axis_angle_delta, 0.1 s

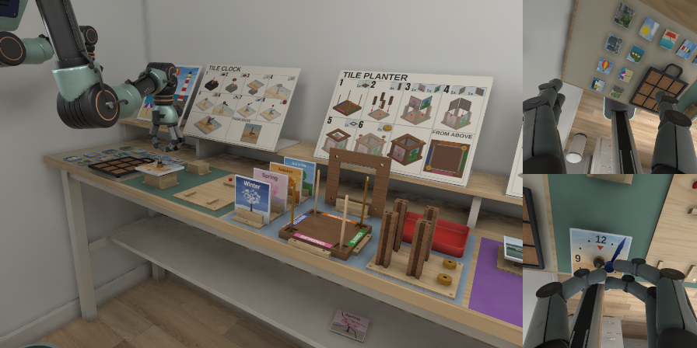R 428 -272 930, 1 0 -100, -14 -99 0, 2, tips 0 -12 130, 12 12 131, -12 1 128. L 625 160 1045, 0 0 -100, 0 -100 0, 126, tips 0 75 145, 12 -74 147, -12 -74 147. Base. Camera -519 -833 1207, 92 24 -31, 26 -96 4

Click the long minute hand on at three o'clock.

right position: -0.9 2.1 -0.5; rotation: 0.00 0.01 1.00 13.1; gripper: 0.0; thumb: 0.0 0.4 -0.3; index: 0.0 -0.6 -0.3; middle: 0.0 0.0 0.0
left position: 0.0 0.0 0.0
base: 0.0 0.0 0.0
